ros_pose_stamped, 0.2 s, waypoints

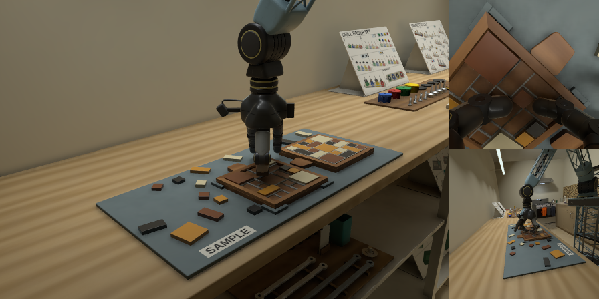R 730 16 32, 1 -1 -100, 40 -92 1, 23, tips 0 -26 158, 30 114 166, 0 21 160, -30 115 164. Camera 378 738 376, 50 -79 -35, -85 -52 -3
pose: {position: {x: 0.7300, y: 0.0163, z: 0.0318}, orientation: {x: 0.979, y: 0.204, z: 0.003, w: 0.003}}
gripper: {position: 0.0234}
thumb: {thumb_x: 0.0000, thumb_y: -0.0261, thumb_z: 0.1578}
index: {index_x: 0.0303, index_y: 0.1139, index_z: 0.1660}
middle: {middle_x: 0.0000, middle_y: 0.0206, middle_z: 0.1602}
ring: {ring_x: -0.0303, ring_y: 0.1151, ring_z: 0.1644}

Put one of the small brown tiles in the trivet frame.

pose: {position: {x: 0.7418, y: 0.0194, z: 0.0497}, orientation: {x: 0.979, y: 0.204, z: 0.003, w: 0.003}}
gripper: {position: 0.0275}
thumb: {thumb_x: 0.0000, thumb_y: -0.0281, thumb_z: 0.1578}
index: {index_x: 0.0303, index_y: 0.1159, index_z: 0.1640}
middle: {middle_x: 0.0000, middle_y: 0.0246, middle_z: 0.1602}
ring: {ring_x: -0.0303, ring_y: 0.1171, ring_z: 0.1624}
